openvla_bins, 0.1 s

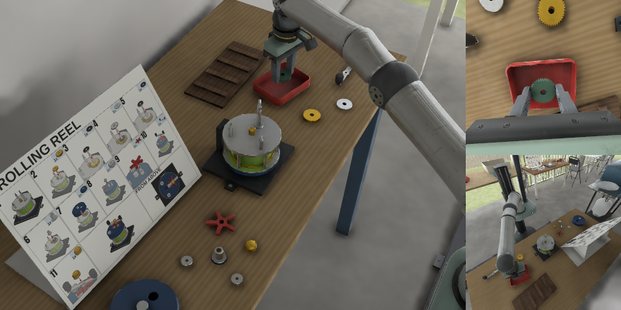R 130 -214 1560, -1 68 74, -72 51 -47, 44. Camera 1056, 1 -68 -74

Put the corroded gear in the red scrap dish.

129 132 132 128 129 129 78
